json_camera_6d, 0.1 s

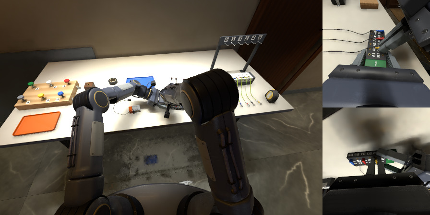R 52 -20 801, 6 18 98, -99 -9 8, 7. L 37 -22 830, 86 41 31, -12 75 -65, 60. Camera 632, 0 -65 -76
{"right": {"position": [0.052, -0.020, 0.801], "rotation": [-0.102, 0.979, -0.178, -0.993, -0.089, 0.078], "gripper": 0.007}, "left": {"position": [0.037, -0.022, 0.830], "rotation": [0.499, -0.520, -0.694, -0.119, 0.752, -0.649], "gripper": 0.060}}

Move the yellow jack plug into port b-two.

{"right": {"position": [0.052, -0.020, 0.802], "rotation": [-0.101, 0.979, -0.180, -0.993, -0.088, 0.077], "gripper": 0.022}, "left": {"position": [0.037, -0.022, 0.830], "rotation": [0.497, -0.521, -0.694, -0.118, 0.752, -0.649], "gripper": 0.080}}
